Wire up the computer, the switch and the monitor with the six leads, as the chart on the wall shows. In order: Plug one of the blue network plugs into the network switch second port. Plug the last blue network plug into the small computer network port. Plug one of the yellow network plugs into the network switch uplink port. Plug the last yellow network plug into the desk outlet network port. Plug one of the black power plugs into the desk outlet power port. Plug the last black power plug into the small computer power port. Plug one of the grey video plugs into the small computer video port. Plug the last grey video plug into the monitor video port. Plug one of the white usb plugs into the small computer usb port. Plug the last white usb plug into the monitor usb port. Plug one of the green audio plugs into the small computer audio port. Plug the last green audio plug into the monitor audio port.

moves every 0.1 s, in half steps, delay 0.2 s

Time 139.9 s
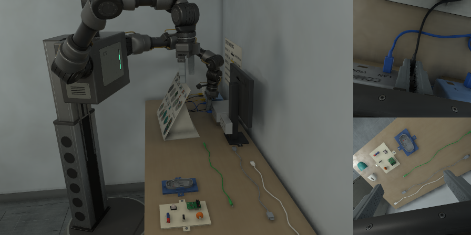C521 R506577542500600500528500596110e442506539 L539677730480598498492500600010e507576755

hold
L503500501
L502500496
hold
L502500496
R499500498 L504500495
hold
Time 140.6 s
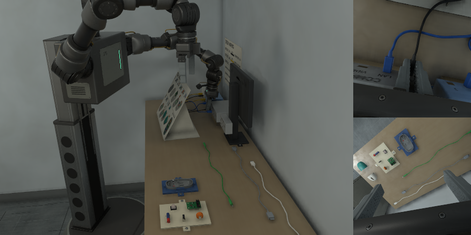C521 R506576543500600500528500596110e443506539 L539677730480598498492500600010e507576755

L502500496
hold
hold
L503500498
L502500499
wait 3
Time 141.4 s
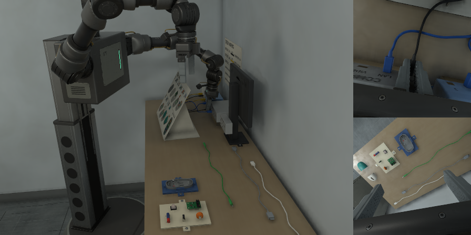C521 R506576543500600500528500596110e442506539 L539677730480598498492500600010e507576755

L502500499500500500510
L502500499500500500507
hold
hold
hold
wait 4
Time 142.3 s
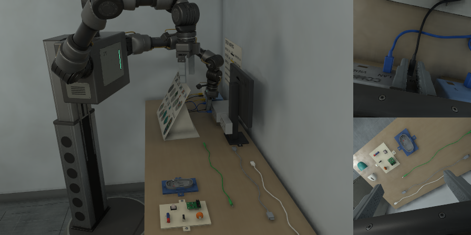C521 R506576543500600500528500596110e442506539 L539677730480598499492500600016e507576755

hold
hold
L502500499499500503484
hold
L502500499500500500500
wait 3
L504500500
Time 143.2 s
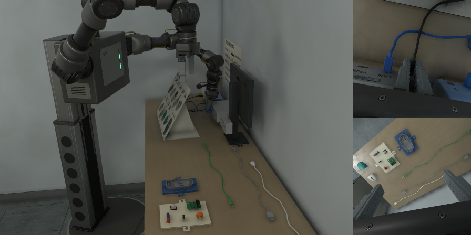C521 R506576543500600500528500596110e442506539 L539677730480598498492500600010e507576755

L507500500
L513500501
L517500501
L523500502
L527500502
L531500504
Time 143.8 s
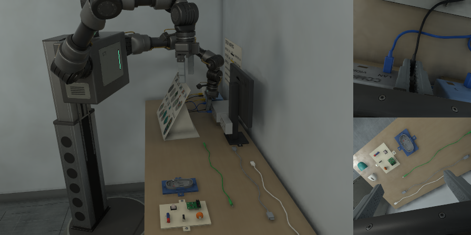C521 R505576543500600500528500596110e442506539 L539677730479598498492500600010e507576754

L506504501500500500500
L506502501
hold
hold
hold
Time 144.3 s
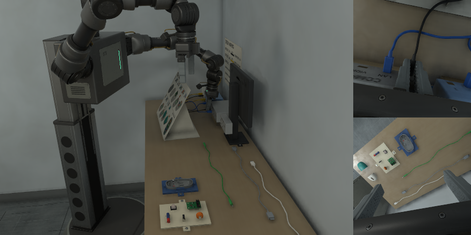C521 R506576543500600500528500596110e442506539 L539677730480598499492500600010e507576754

hold
L506500501
L503500505500500500500
hold
hold
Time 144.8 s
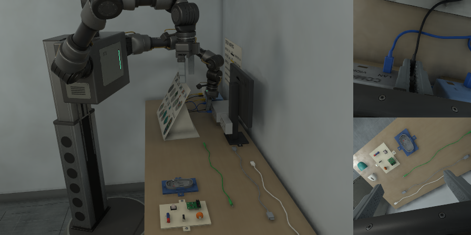C521 R506576543500600500528500596110e442506539 L539677730480598499492500600010e507576754

R502500503
hold
hold
hold
hold
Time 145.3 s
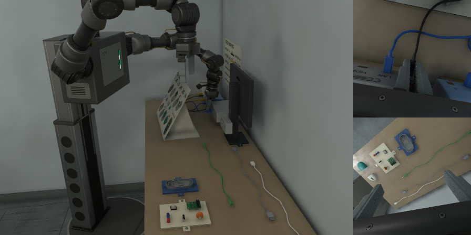C521 R506577543500600500528500596110e442506539 L539677730480598499493500600009e507576755

L503500501
L502500496
L504500495
R499500498 L504500495
hold
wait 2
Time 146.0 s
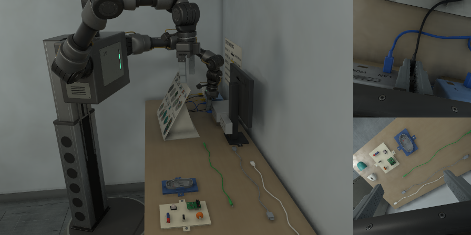C521 R506576543500600500528500596110e443506539 L539677730480598499492500600010e507576754

hold
L503500498
L504500500
hold
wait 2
L500500500
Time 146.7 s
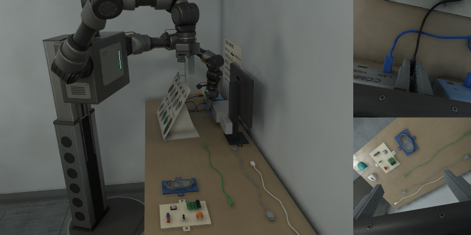C521 R506576543500600500528500596110e442506539 L539677730480598499492499600010e507577754

hold
hold
hold
L500500500
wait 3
L500500500500500500510
L500500500500500500507
hold
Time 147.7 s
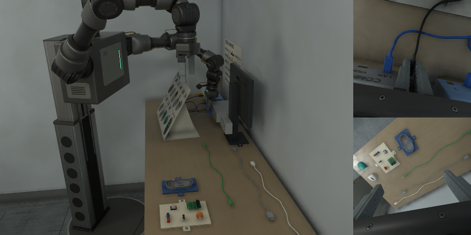C521 R506577543500600500528500596110e442506539 L539677730480598499492500600010e507576755

hold
hold
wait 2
L503500501498500501500
hold
hold
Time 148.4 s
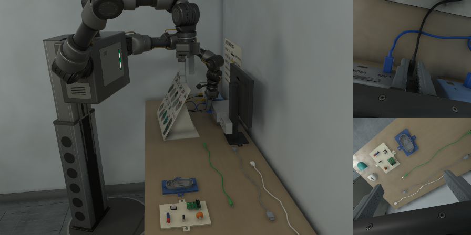C521 R506577543500600500528500596110e442506539 L539677730480598499492500600016e507576755

L503500501
L503500501500500500484
hold
hold
hold
hold
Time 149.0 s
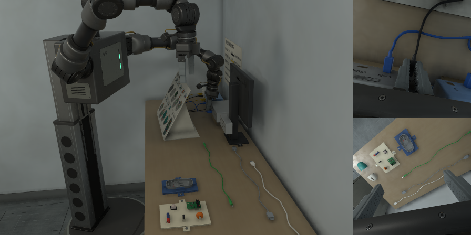C521 R506576543500600500528500596110e442506539 L539677730479598498492500600010e507577755

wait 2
L507500500
L513500501
L517500501
L523500502
L525500503
L533500503
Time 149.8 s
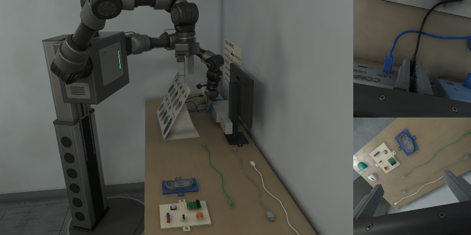C521 R505576543500600500528500596110e442506539 L539677730479598498492500600010e507577754

L537500503
L506504501500500500500
L506502501
hold
hold
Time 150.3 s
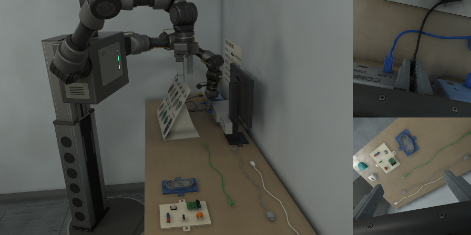C521 R504576542500600500528500596110e442506539 L539677730480598498492500600010e507577754

hold
L507502500
R506502501 L507500500
L504500502
hold
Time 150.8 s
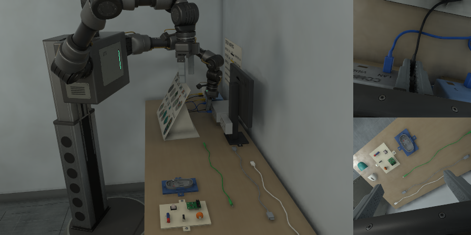C521 R505576543500600500528500596110e442506539 L539677730480598498492500600010e507577755

hold
R501500502
L502500503
hold
hold
L504500500
L504500495
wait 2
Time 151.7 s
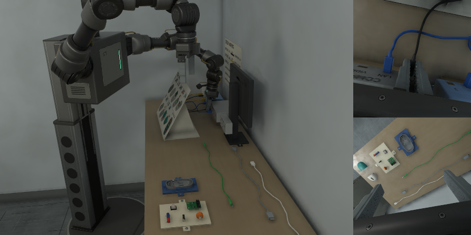C521 R506577543500600500528500596110e442506539 L539677730480598498492500600010e507577755

R501500497 L504500495
hold
hold
hold
L503500498
hold
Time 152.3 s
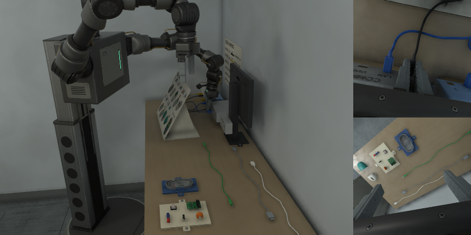C521 R506576543500600500528500596110e442506539 L539677730480598498492500600010e507577755

hold
L503500498
hold
hold
L502500499500500500500
hold
hold
hold
L500500500
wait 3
L500500500500500500510
L500500500500500500508
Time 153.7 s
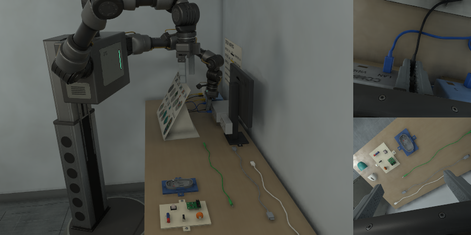C521 R506576543500600500528500596110e442506539 L539677730480598498492500600010e507577755

hold
hold
hold
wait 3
L503502501502500485500
L504502500505500466500
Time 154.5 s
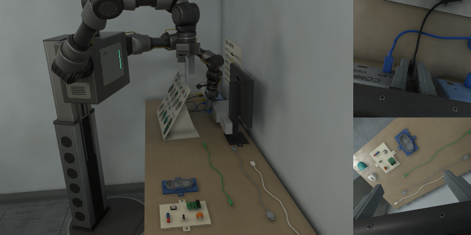C521 R506576543500600500528500596110e442506539 L539677730480598498492500600018e507577755

L503500501506500456500
L502498499504500457500
L500500500502500473500
L502500499500500488483
hold
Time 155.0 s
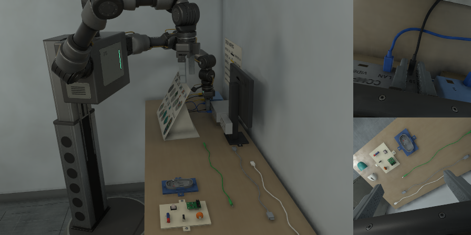C521 R506576543500600500528500596110e442506539 L540677730501600501492499600018e499576766

hold
hold
hold
hold
hold
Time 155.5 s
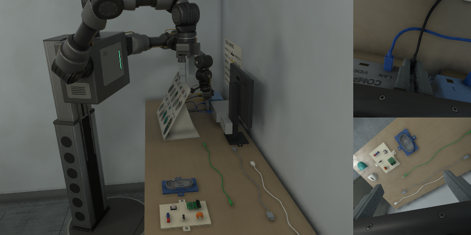C521 R506577543500600500528500596110e442506539 L540677730510600501492500600010e498577768

hold
hold
L497502499
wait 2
L500502500
L504502500
L507502500
L513502501
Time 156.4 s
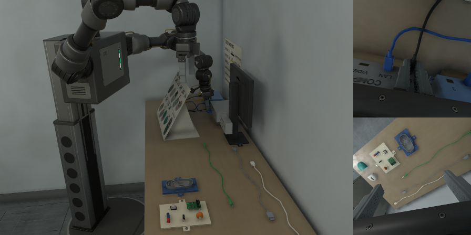C521 R506576543500600500528500596110e442506539 L540677730510600501492500600010e498577768

L517502501
L520502502
L523504502
L525504503
L530504502
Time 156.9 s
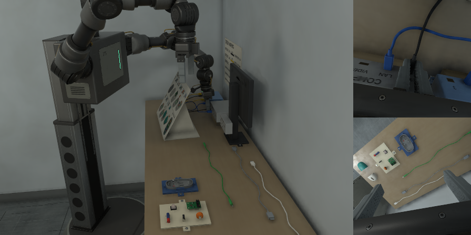C521 R505576543500600500528500596110e442506539 L540677730508600501493500600010e499577767

L506504501500500500500
L506504501501500497500
hold
L506504498
hold
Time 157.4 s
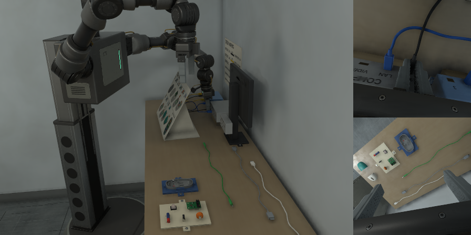C521 R506576543500600500528500596110e442506539 L540677730507600501493499600010e499577767

hold
L503502501500500500500
hold
hold
hold
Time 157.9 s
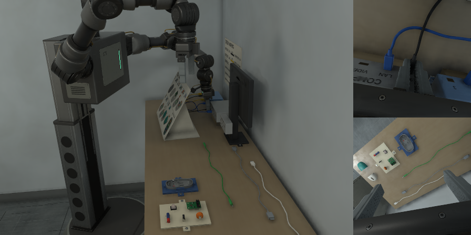C521 R506576543500600500528500596110e442506539 L540677730507600501493499600010e499577767

hold
L500500500
hold
hold
hold
L500500500500500500511
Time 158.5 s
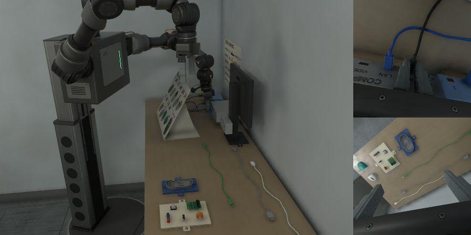C521 R506576543500600500528500596110e442506539 L540677730508600501493499600010e499577767

hold
hold
hold
R497500507500496500500 L500494500
R491504523500486500500e489490502 L502480499500500496500
R481506545500474500500e479482504 L502462496500502496500
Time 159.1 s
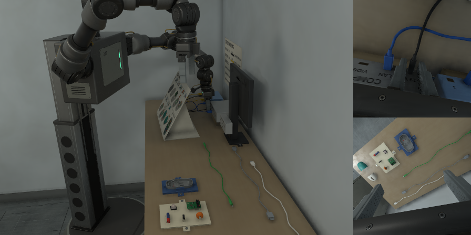C521 R506576543500600500528500596110e442506539 L541677730507600501492499600021e499577767

R465510572500460500500e475480502 L498448489501508497500
R456512596500446500500e477482501 L495436482502516499500
R456518610500438500500e488486510 L494426471503526501500
R456518618500432500500e495486518 L492416460504534502503
R447518614501432502500e496488517 L491410451507542503500e517440475
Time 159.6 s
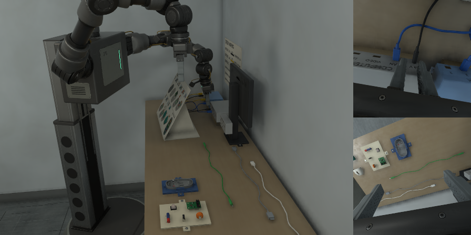C521 R499579559500600499496501600110e438502540 L540665727510599501500499600021e498572768

R432516606503436501500e491486513 L485402446508548502505e519422467
R416516596503440501500 L477396441510550501500e517398456
R405516586502444499500 L468392442512548500500e511394453
R398514578501446502500 L463394445513546499500e504392450
R398514574501448502500 L464402450515542498500e500400448
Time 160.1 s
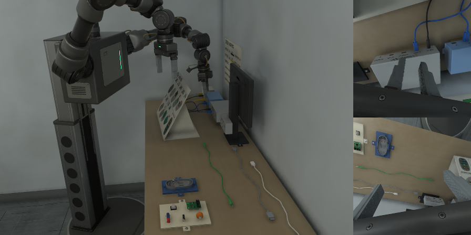C521 R484583586500600499445501583110e436499544 L536642715510599503537493593026e501556763

R401512567501452502500 L473422460513534499500e497412447
R409510558501460502500 L482444471512526500500e496432455
R431508541501470502500 L489470483507514500500e496460474
R455506526501480502500 L496486493503506501500
R478502514
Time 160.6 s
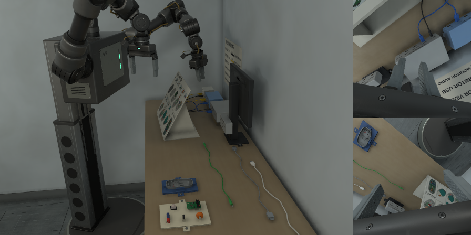C521 R460587602500600499416501555110e433495547 L529622705514598511563483576026e500533751

L502500499
L500502500500500500500
L499500498
hold
R500500500
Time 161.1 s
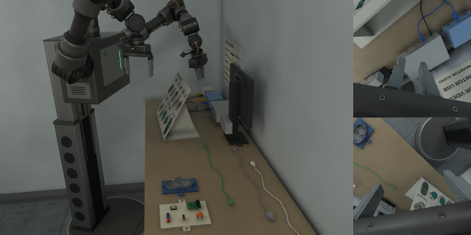C521 R456587605500600499413500550110e432494548 L529621705514598511564482575026e500531750

B500500499
B500500494
B500500485
B500500475
B500500466
L500498496 B500500458
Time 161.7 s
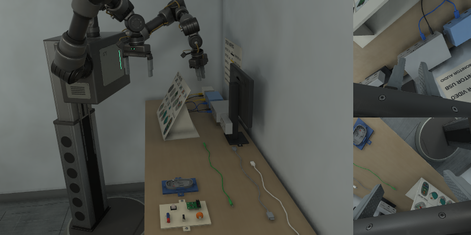C521 R455587605500600500414500551110e430494548 L529621703514598511564482574026e502531748

B500500451
R499500498 L501500497 B500500443
B500500437
B500500431
B500500426
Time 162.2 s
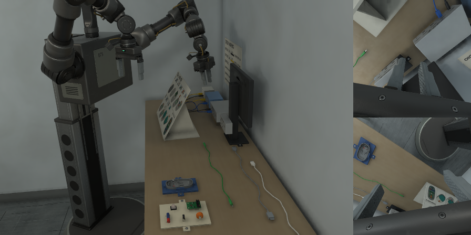C521 R447587594500600500424500565110e413494542 L537621678516598508576482562026e516531728

B500500422
R497500499 B500500419
B500500417
L499498498 B500500418
B500500417
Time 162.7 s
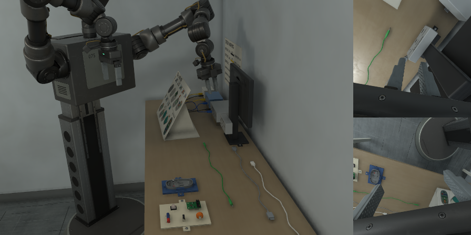C521 R431587581499600500442500581110e382494540 L539621641518598504589482542026e533531689

B500500419
L498500501 B500500421
B500500426
B500500430
L501500502 B500500435
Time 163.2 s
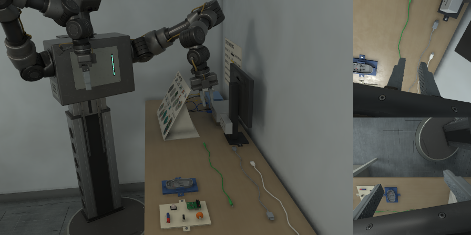C521 R406587572500600500472500596110e349494547 L527621592518598498598482510026e538531644

B500500441
L501500502 B500500450
B500500458
R503498501 B500500465
B500500474
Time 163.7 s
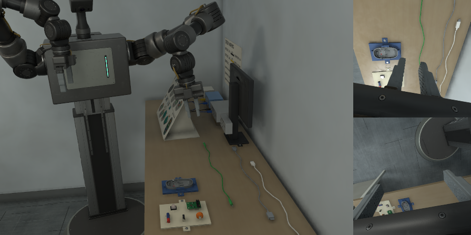C521 R387587570500600500495500600110e327494559 L510621562517598494598482487026e533531611

R503500501 L501500502 B500500484
L502500503 B501500493
B505500499
B514500501
B525500501
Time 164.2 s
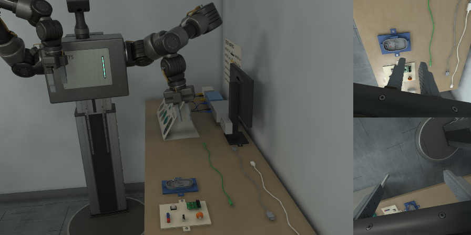C521 R381587570500600500503500600110e320494565 L502621552517598493596482479026e529531599

B536500500
B546500500
B554500500
B560500500
B565500500
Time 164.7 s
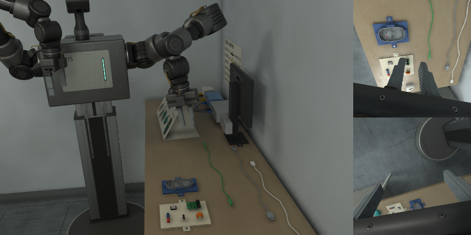C521 R384587556500600500503500600110e323494550 L506621538517598492596482479026e532531585

B567500500
B567500500
B566500500
B564500500
B559500500
